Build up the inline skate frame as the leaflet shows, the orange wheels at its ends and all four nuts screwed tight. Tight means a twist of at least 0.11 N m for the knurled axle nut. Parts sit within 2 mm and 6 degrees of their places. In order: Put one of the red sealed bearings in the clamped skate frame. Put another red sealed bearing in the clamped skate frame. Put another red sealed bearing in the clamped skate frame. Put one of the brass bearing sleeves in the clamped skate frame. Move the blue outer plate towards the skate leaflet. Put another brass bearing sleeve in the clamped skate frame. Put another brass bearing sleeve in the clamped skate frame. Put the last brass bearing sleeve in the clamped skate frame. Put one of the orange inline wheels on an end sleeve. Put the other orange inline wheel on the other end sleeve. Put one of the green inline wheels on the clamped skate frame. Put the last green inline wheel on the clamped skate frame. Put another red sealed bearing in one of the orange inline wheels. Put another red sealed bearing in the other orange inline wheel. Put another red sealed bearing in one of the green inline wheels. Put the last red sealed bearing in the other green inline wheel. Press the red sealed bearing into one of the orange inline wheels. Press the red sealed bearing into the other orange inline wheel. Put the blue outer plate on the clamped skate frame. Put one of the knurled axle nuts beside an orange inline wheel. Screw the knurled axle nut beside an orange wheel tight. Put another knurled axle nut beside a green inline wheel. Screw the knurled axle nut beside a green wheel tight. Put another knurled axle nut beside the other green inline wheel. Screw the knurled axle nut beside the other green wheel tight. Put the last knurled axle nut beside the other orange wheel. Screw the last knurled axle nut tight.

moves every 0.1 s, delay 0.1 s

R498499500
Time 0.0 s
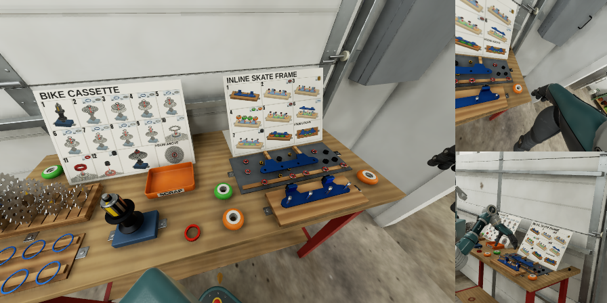C543 R601560290500600499555500583096t515488623i521606624m504606625r487607622l472604602e619564216 E533543

R499500500
hold
Re500498495
Re500496493
R498500499e500494491
Re500494490
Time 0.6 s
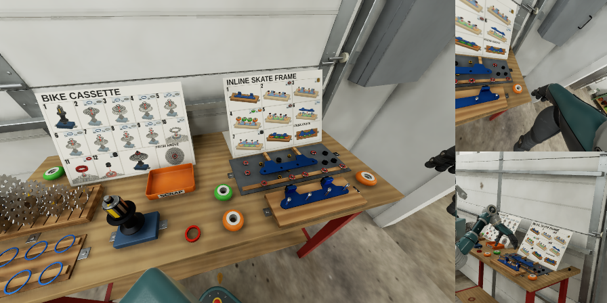C543 R601562290500600499555500583096t515488623i521606624m504606625r487607622l472604602e619565215 E533543

Re500493490
Re500491489
Re499491489
Re499490488
Re499488487
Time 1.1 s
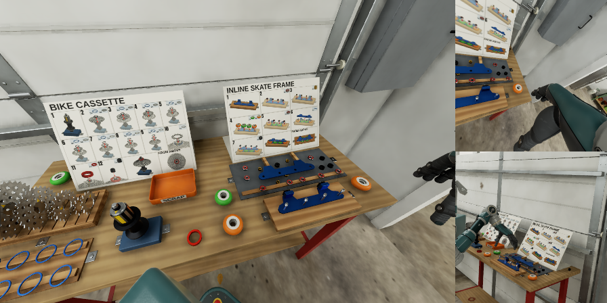C543 R601571289500600499555501583096t515488623i521606624m504606625r487607622l472604602e619569209 E533543

Re499488488
Re499490490
Re498490490
Re498488489
R498499500e498486488
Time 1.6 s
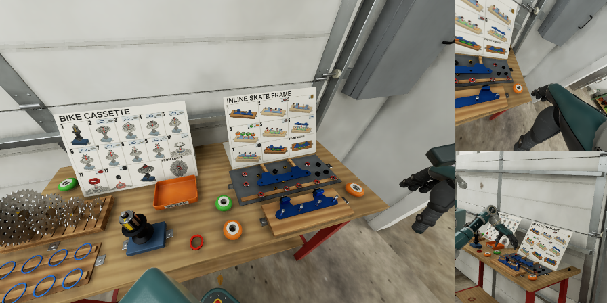C543 R601580289500600499555501583096t515488623i521606624m504606625r487607622l472604602e618573205 E533543

Re498486488
Re498485488
R499499500e498486489
Re498489491
hold
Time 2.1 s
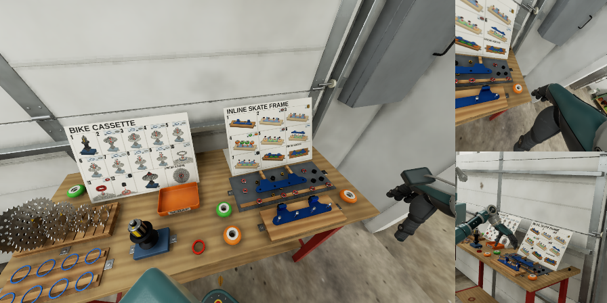C543 R601591290501600499555500583096t515488623i521606624m504606625r487607622l472604602e617577201 E533543

R498499500e499494495
Re500494495
hold
hold
hold
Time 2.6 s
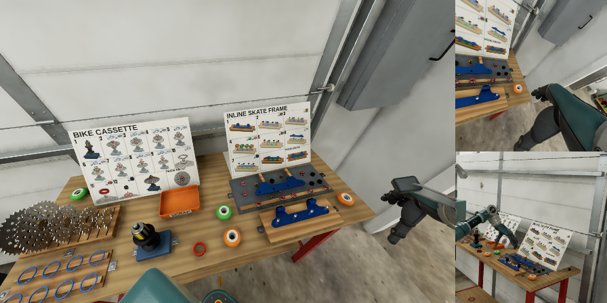C543 R601595290501600499555500584096t515488623i521606624m504606625r487607622l472604602e617578199 E533543

hold
B500499504
B499496512
B497492524
B495488535
R499499499 B494484546
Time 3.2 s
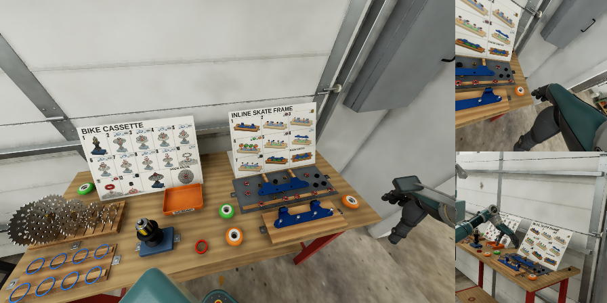C543 R601595289501600499555500583096t515488623i521606624m504606625r487607622l472604602e617578198 E533543

B494481555
B494478564
B493476570
B492474575
B492473579
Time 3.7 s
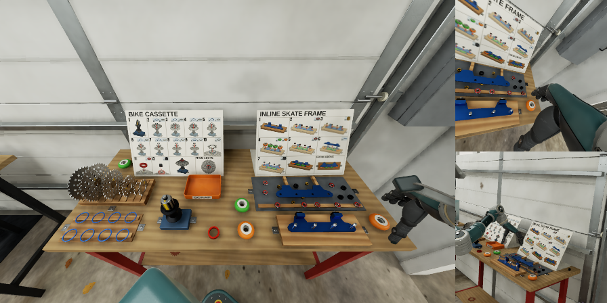C543 R601595290500600499555501583096t515488623i521606624m504606625r487607622l472604602e616578197 E533543

B492473581
B492473582
B492473580
B492473578
B493475573
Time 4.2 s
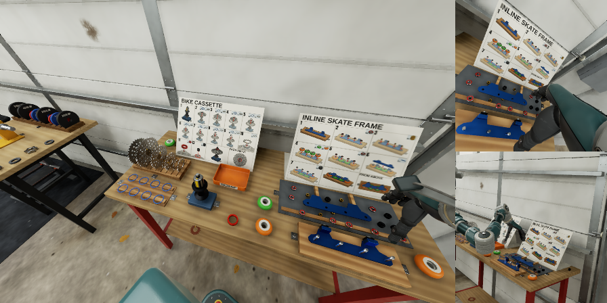C543 R601595290501600499555501583096t515488623i521606624m504606625r487607622l472604602e616578197 E533543

B493478566
B494480558
B495483550
B496487541
B496491529
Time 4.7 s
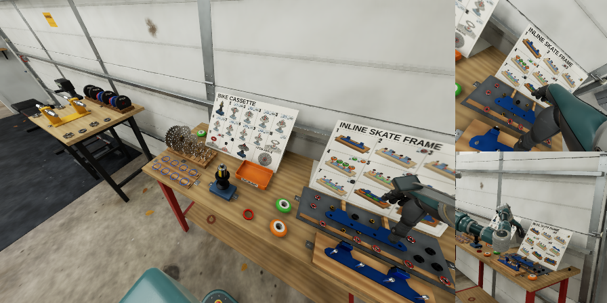C543 R601595290501600499555501583096t515488623i521606624m504606625r487607622l472604602e617578200 E533543

B497494518
hold
hold
hold
hold
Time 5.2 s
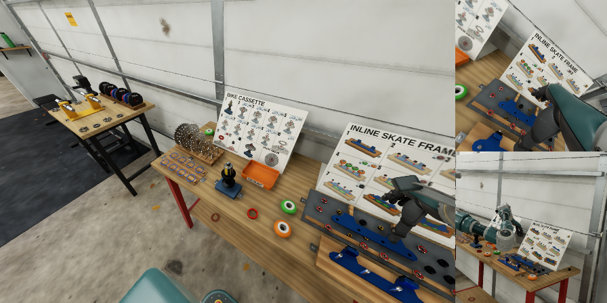C543 R601595290501600499555500583096t515488623i521606624m504606625r487607622l472604602e617578199 E533543

hold
E497500
E481502
E452505
E417508
E385511
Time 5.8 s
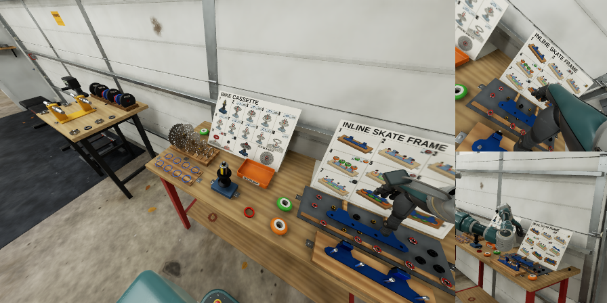C544 R594595300501600499546500589096t515488623i521606624m504606625r487607622l472604602e619578212 E527543

E365512
E359513
E369512
E392510
E427507
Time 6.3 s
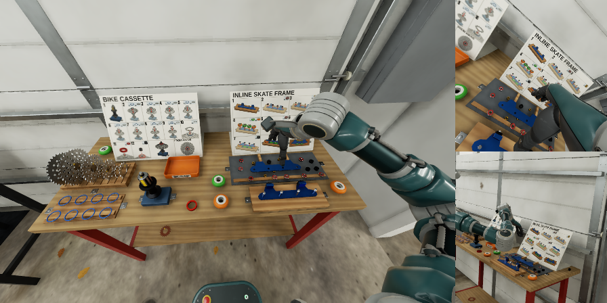C547 R534594342501600500486501599096t515488623i521606624m504606625r487607622l472604602e606576284 E492546

hold
hold
hold
hold
hold
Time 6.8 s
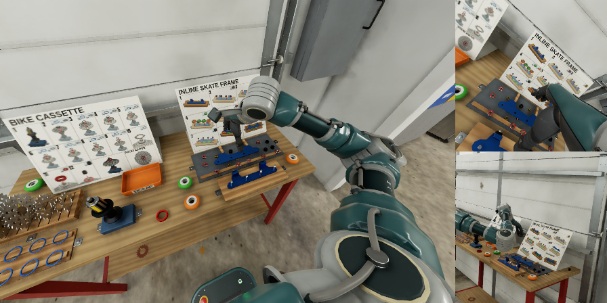C548 R505593347501600500462500592096t515488623i521606624m504606625r487607622l472604602e589576310 E477548

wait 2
R499500498500499500500
R499501498500496499500e503494498
R499502497500491497500e507489497
R499504496500486496500e510484495
R501505495499483496500e514479492
R504506495499481497500e517475488
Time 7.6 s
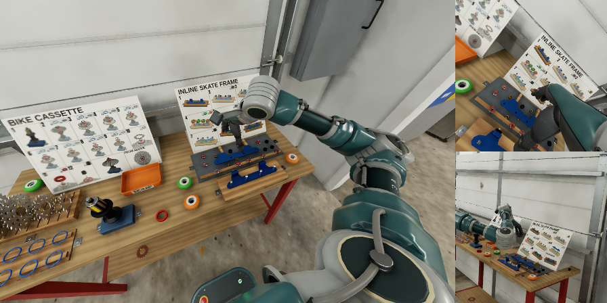C548 R505595346506600500448503585096t515488623i521606624m504606625r487607622l472604602e592570308 E477548

R507507496498481499500e521475484
R509506497499482501500e522478481
R510505498499485503500e519482481
R509503499500488504500e518486481
R508502500500491505500
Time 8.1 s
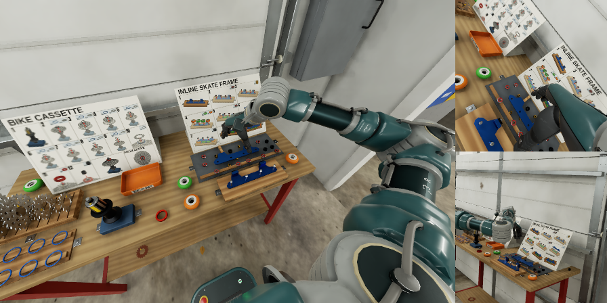C548 R509598345505600499424505565096t515488623i521606624m504606625r487607622l472604602e601559300 E477548

R505501499500494504500
R503501499500498503500
hold
hold
hold
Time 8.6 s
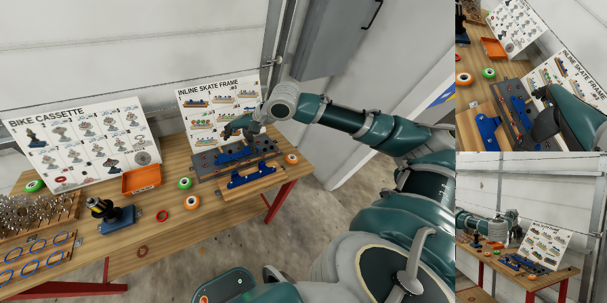C548 R511599345500600500420500560096t515488623i521606624m504606625r487607622l472604602e604559297 E477548

hold
hold
R499499497
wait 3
Re501499499
Ri499500500m500490500r500497501
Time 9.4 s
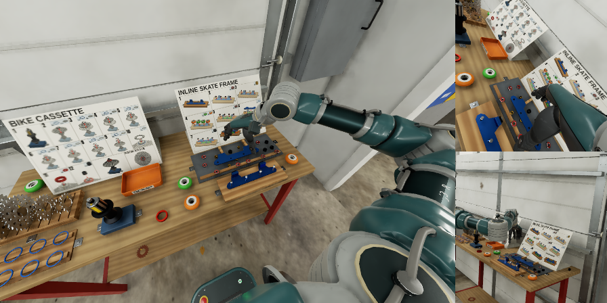C548 R511599345500600500420500560096t515488623i521606624m504606625r487607622l472604602e604559297 E477548

Ri497500500m500466493r500476499l501488505
Ri495500500m501446471r501442481l504457504
Ri495500500m502453457r502441455l507438480
Rm502475463r502465451l505452456
Rm501493481r501491469l502480458
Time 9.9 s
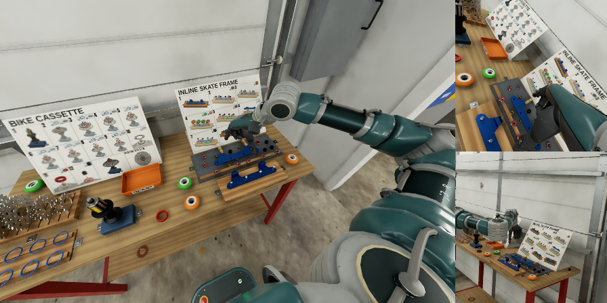C548 R511599345500600500420500560072t515488623i515605624m506545584r489540580l478540584e604559297 E477548

Rm500498493l501498479
Rm500500495
Rm500500496r501500498l501500498
hold
Rr500500498l500500498
Rr500500498
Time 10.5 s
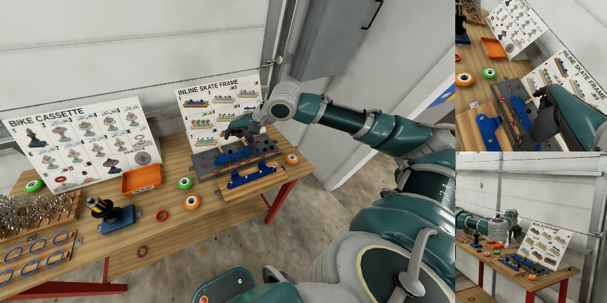C548 R511599345500600500420500560072t515488623i515605624m506544574r490540568l479538561e604559297 E477548

Rl500501499
R498499498501499500500t500505502i500489502r500500498l500501499
R498499498501499499500t500510501i500484500
R497499498501499499500t500511501i500485496e500497502
R496499499500498499500t500511500i500488489e499497503
R494499499500496500500t500510495i501488484e498499503
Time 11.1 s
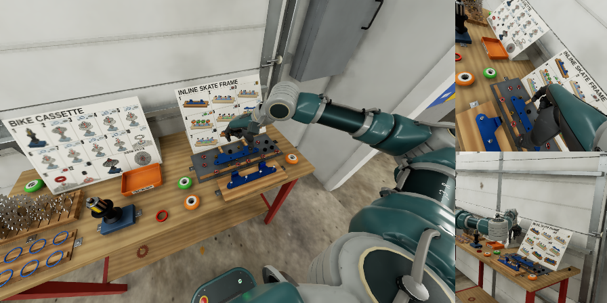C548 R510599345501600501419500558049t515500624i515585620m506544574r490540566l479539560e603558298 E477548

R493500498500495500500t500511488i501489488e497500504
R492500498500494500500t500511483i501490494
R490499498500493500500t500510487i501492499
R488499498500492500500t501512493
R486500498500490500500t500503500i500497499
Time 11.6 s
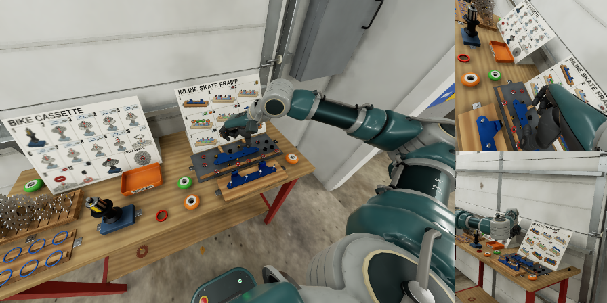C548 R506598345501600500413501548023t516519607i517569608m506544574r490540566l479539560e601558301 E477548

R485500498500489500500t501508498i502491496m500500498r500501498l500500498
R483500497500489500500t500501499i500501500m500499500r500501500l501500500
R482503497501489500500t501502499i500503501m500500501r500500501
R483509497501489500500t501501500l500500501
R484517498500489500500
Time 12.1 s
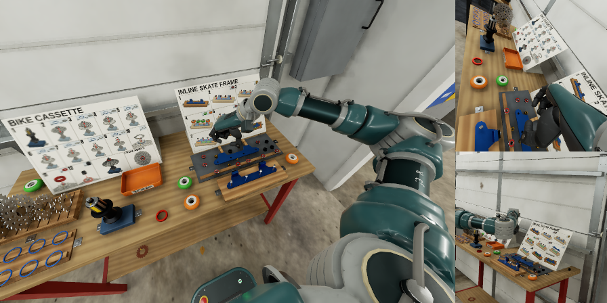C548 R497600344501600501405501530017t517524606i517569607m506544574r490540566l479539560e595559307 E477548

R485526498499490500500t500501500
R486535498500491500500
R488542497500491501500e492511506
R489545497500492501500e491513506
R491545498501494500500
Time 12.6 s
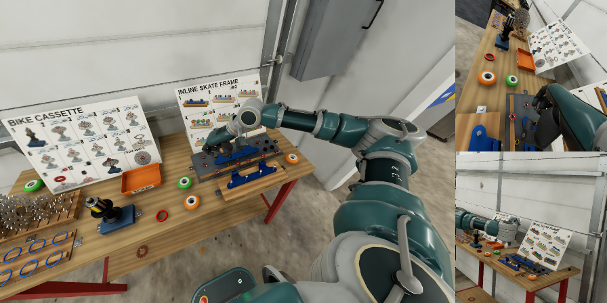C548 R491617344501600500401501514017t517525606i517569607m506544575r490540566l478539560e590563311 E477548

R493543498501495500500
R495536498500496500500
R496526498
R497517499501499500500
R498509498
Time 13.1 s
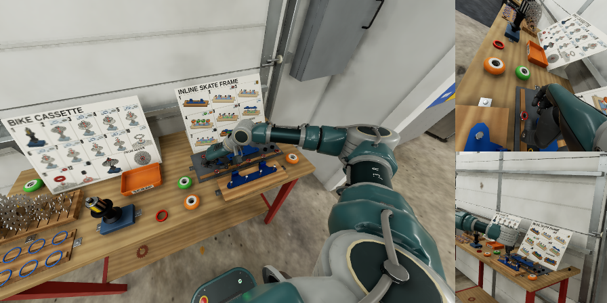C549 R488635343501600500400501507017t517525606i517569607m506544575r490540566l478539560e586571313 E477548

R499503499
R500500499500500500500
hold
hold
hold
R500503499
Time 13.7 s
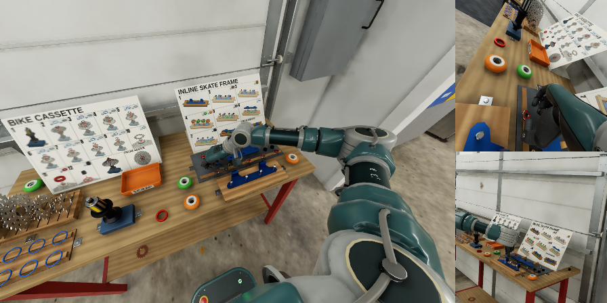C548 R488637344501600501400501507017t517525606i517569607m506544575r490540566l478539560e585572314 E477548

R500507499
R500509499500500501500
R499508499
R499506499
R499505498
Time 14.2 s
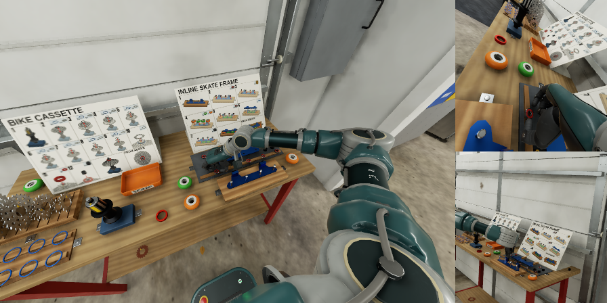C549 R488641344500600501400500507017t517525606i517569607m506544575r490540566l478539560e585573313 E477548

hold
hold
hold
Rt500505500i500495500
hold
Ri500495500
